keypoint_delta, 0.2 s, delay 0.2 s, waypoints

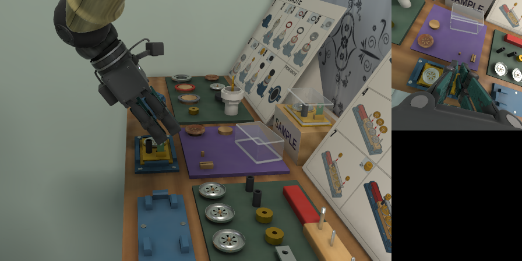R -51 299 681, 54 83 10, 19 0 -98, 8. Camera 369, 1 41 91, 100 -2 0

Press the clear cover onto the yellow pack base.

R532479495473507534499504515
